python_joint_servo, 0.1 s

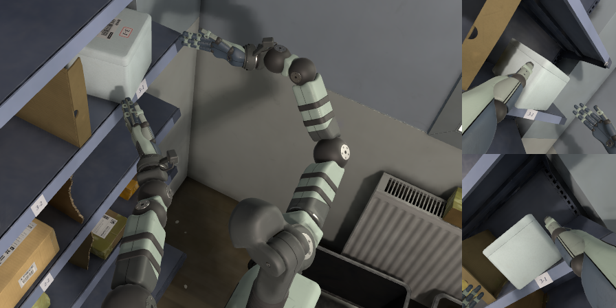R joints 129 92 97 80 48 -40 -10, 456 -470 702, 37 93 3, 93 -37 5, 22, tips 46 87 63, 22 118 84, 4 126 90, -15 122 82. L joints 148 -3 63 96 3 30 59, 441 -271 699, -2 -100 -1, -99 2 -11, 24, tips 47 -87 62, 22 -119 84, 3 -128 85, -15 -121 82. Torso joints 824. Camera 2 474 1715, 20 -57 -80, -88 -46 10
right.servo_j([2.255, 1.610, 1.688, 1.402, 0.844, -0.695, -0.168])
right.gripper.move(0.022)
right.move_thumb(0.046, 0.087, 0.063)
right.move_index(0.022, 0.118, 0.084)
right.move_middle(0.004, 0.126, 0.090)
right.move_ring(-0.015, 0.122, 0.082)
left.servo_j([2.587, -0.056, 1.095, 1.667, 0.056, 0.516, 1.036])
left.gripper.move(0.024)
left.move_thumb(0.047, -0.087, 0.062)
left.move_index(0.022, -0.119, 0.084)
left.move_middle(0.003, -0.128, 0.085)
left.move_ring(-0.015, -0.121, 0.082)
torso.move(0.824)

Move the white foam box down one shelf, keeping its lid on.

right.servo_j([2.246, 1.579, 1.676, 1.362, 0.834, -0.719, -0.177])
right.gripper.move(0.023)
right.move_index(0.022, 0.120, 0.081)
right.move_middle(0.004, 0.129, 0.086)
left.servo_j([2.572, -0.058, 1.089, 1.644, 0.037, 0.497, 1.028])
left.move_index(0.022, -0.120, 0.081)
left.move_middle(0.003, -0.129, 0.085)
